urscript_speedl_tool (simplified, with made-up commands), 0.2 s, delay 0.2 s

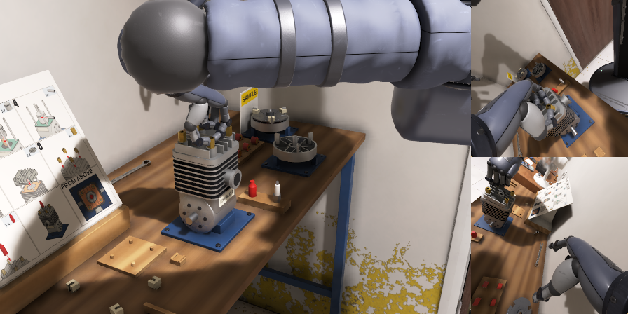R -114 288 1238, 0 100 0, -69 0 -73, 96, tips 15 -12 123, 24 104 125, 7 106 125, -10 40 66, -21 39 59. L -52 379 873, 0 100 1, -66 1 -75, 1, tips 19 -35 106, 18 -58 109, 7 -44 65, -10 -41 58, -21 -40 53. Base. Camera 1380, -1 42 91, 100 1 0

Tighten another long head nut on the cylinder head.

right: speedl(in_tool([0.000, 0.000, 0.000, 0.00, 0.00, 0.00]), a=5)
right: rq_move(0)
right: set_thumb([0.000, 0.000, 0.000])
right: set_index([0.000, 0.000, 0.000])
right: set_middle([0.000, 0.000, 0.000])
right: set_ring([0.000, 0.000, 0.000])
right: set_little([0.000, 0.000, 0.000])
left: speedl(in_tool([0.002, -0.001, 0.000, 0.01, 0.01, 0.72]), a=5)
left: rq_move(254)
left: set_thumb([0.000, 0.000, 0.000])
left: set_index([0.000, 0.000, 0.000])
left: set_middle([0.000, 0.000, 0.000])
left: set_ring([0.000, 0.000, 0.000])
left: set_little([0.000, 0.000, 0.000])
set_base([0.000, 0.000, 0.00])
